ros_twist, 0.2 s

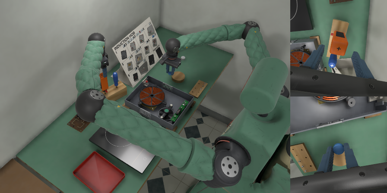R 672 -263 127, 0 -1 -100, 99 11 0, 25. L 896 99 253, 0 0 -100, 98 -21 0, 64. Base. Camera 1 787 1289, 42 -51 -75, -76 -64 0

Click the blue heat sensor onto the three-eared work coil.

right_twist: {linear: {x: 0.003, y: 0.283, z: 0.004}, angular: {x: 0.00, y: 0.00, z: 0.00}}
right_gripper: {position: 0.000}
left_twist: {linear: {x: 0.000, y: 0.000, z: 0.000}, angular: {x: 0.00, y: 0.00, z: 0.00}}
left_gripper: {position: 0.064}
cmd_vel: {linear: {x: 0.000, y: 0.000}, angular: {z: 0.00}}
